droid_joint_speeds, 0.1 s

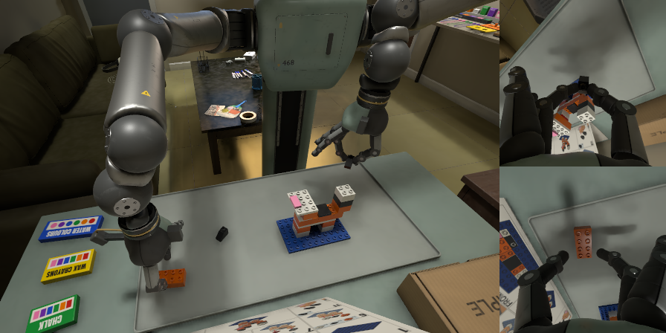R joints 105 29 -129 53 -74 30 -70, 665 -373 66, -2 0 -100, -100 -6 2, 43, tips 0 -31 145, 23 103 129, 0 30 146, -23 101 131. L joints 122 23 -109 115 -69 25 62, 447 60 157, -2 -5 -100, 50 86 -6, 9, tips 0 14 144, 23 -89 140, 0 -12 146, -23 -82 144. Torso joints 628. Base. Camera 937 -195 560, -76 1 -65, 4 100 -3

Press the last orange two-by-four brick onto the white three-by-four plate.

[-0.08, 0.02, 0.02, 0.01, 0.07, -0.05, 0.03, 0.66, 0.000, 0.000, 0.000, 0.000, 0.000, 0.000, 0.000, 0.000, 0.000, 0.000, 0.000, 0.000, 0.00, 0.00, 0.00, 0.00, 0.00, 0.00, 0.00, 1.00, 0.000, 0.000, 0.000, 0.000, 0.000, 0.000, 0.000, 0.000, 0.000, 0.000, 0.000, 0.000, 0.000, 0.000, 0.000, 0.00]
